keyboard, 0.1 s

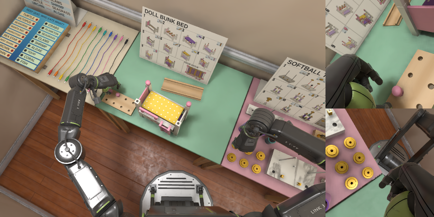R 326 876 158, 1 91 42, -2 42 -91, 40, tips 15 9 124, 15 85 126, 6 44 74, -10 40 66, -21 39 60. L -258 988 421, 0 100 0, -82 0 -58, 21, tips 15 -22 124, 15 -72 126, 6 -43 75, -10 -40 66, -22 -39 59. Base. Camera 1829, -1 95 31, 100 1 0

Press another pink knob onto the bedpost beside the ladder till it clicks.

R> x1
